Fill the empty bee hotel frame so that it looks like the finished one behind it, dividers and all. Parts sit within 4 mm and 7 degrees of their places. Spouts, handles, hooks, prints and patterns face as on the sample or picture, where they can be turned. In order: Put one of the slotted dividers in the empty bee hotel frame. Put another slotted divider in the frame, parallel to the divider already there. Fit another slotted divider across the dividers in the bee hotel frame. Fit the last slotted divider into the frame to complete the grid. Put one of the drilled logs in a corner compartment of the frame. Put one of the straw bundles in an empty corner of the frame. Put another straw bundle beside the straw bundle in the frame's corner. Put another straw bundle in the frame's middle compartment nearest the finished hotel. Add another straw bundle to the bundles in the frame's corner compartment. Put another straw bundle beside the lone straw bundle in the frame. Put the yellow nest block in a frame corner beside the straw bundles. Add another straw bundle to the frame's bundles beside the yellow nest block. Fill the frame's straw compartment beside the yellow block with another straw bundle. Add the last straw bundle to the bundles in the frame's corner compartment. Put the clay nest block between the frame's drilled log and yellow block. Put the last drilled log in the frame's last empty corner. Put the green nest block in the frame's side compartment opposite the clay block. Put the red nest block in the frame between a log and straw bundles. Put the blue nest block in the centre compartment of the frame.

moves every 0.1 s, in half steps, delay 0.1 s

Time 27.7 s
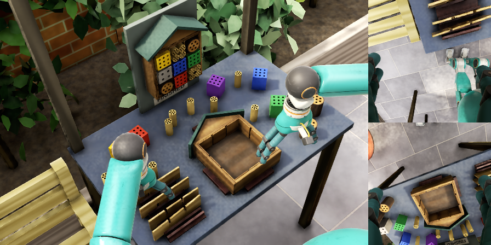C550 R556726413499600500405499468126t500425646i512574647m488574647e628689426 L463742385499600501595500532126t500575645i512426647m488426647e461698312

hold
B504501505
B515503517
B530506532
B543510545
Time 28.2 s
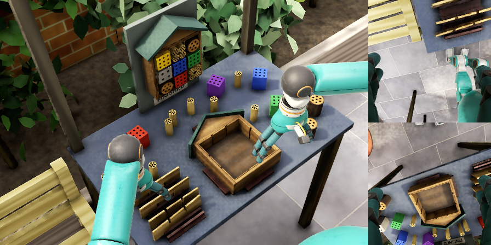C550 R551725415499600500406499465126t500425646i512574647m488574647e624689430 L459742384499600501593501536126t500575645i512426647m488426647e460698311

B551513555
B555514560
B554513560
B550512554
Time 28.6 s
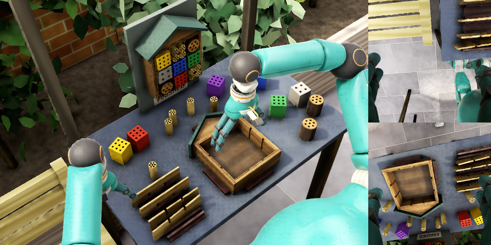C550 R519726429499600500415499447126t500425646i512574647m488574647e585689458 L434742381499600501585500553126t500575645i512426647m488426647e449698308

B540510544
B528506530
B513503515
hold
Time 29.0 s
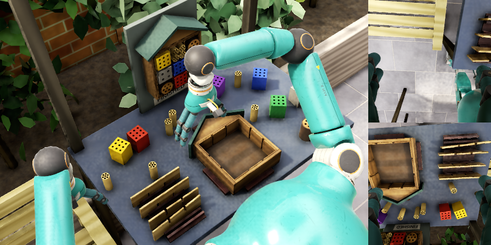C550 R500726434500600500421500439126t500425646i512574647m488574647e565689469 L422743377500600500579500561126t500575645i512426647m488426647e444698307

hold
hold
hold
hold
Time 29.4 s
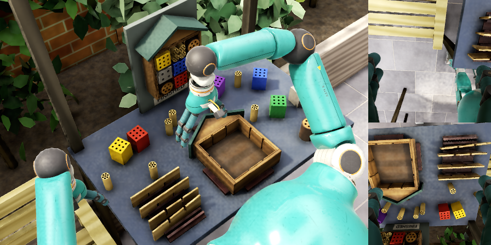C550 R502726433499600500421499439126t500425646i512574647m488574647e565689468 L423742376499600500579500561126t500575645i512426647m488426647e445698306

hold
hold
R508500503t500506500i500494500m500494500 L500500500500498500500t500494500i500506500m500506500
R516500511t500512500i500488500m500488500 L500500500500496500500t500488500i500512500m500512500
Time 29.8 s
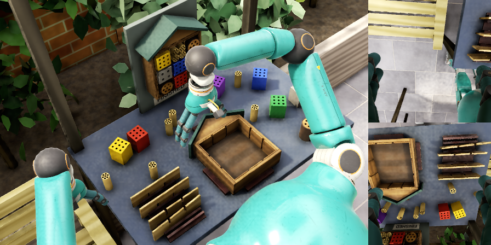C550 R502726433499600500421499439126t500425646i512573647m488573647e565689469 L423742377499600500579500561126t500575646i512426647m488426647e444698306

R541500523t500511500i500489500m500489500 L500500500500490500500t500489500i500512500m500512500
R567500537t500509499i500490499m500490499 L500500500500482500500t500491500i500511500m500511500
R589500549t500507500i500489500m500489500e590514535 L502500500500474500500t500493500i500511500m500511500
R600502555t500506500i500489500m500489500e604518531 L502500500500470500500t500494500i500511500m500511500
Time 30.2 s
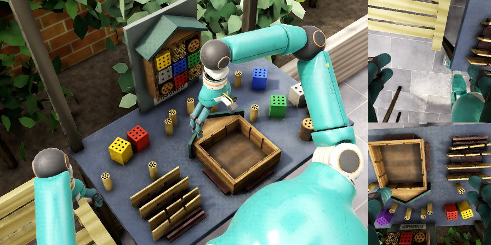C550 R513726440499600500421499439102t500439646i512559647m488559647e574690473 L423742377499600500572500569103t500561646i512441647m488441647e445697306

R606506558t500506500i500488500m500488500e609526528 L500498500500468500500t500494500i500511500m500511500
R606514558t500507500i500490500m500490500e612536522 L500500500500466500500t500493500i500511500m500511500
R604536558t500507500i500496500m500496500e615544515 L500500500500466500500t500493500i500511500m500511500
R604558558500502498500t500508500i500497500m500497500 L500500500498466500500t500492500i500511500m500511500e504496503
